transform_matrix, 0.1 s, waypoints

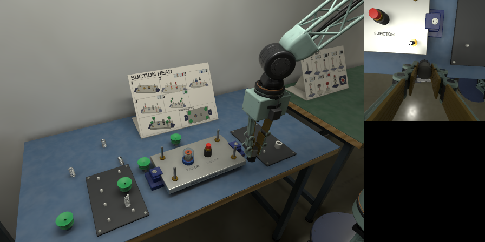R 612 -356 126, 1 -1 -100, -99 12 -1, 30. Base. Camera 1161 93 707, -39 -72 -57, -88 47 1
matrix: -0.123 -0.992 0.008 0.612 -0.992 0.122 -0.007 -0.356 0.006 -0.009 -1.000 0.126; gripper: 0.030
base: 0.000 0.000 0.000

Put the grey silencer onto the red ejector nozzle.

matrix: 0.060 -0.998 0.002 0.635 -0.998 -0.060 -0.001 -0.380 0.001 -0.002 -1.000 0.164; gripper: 0.021
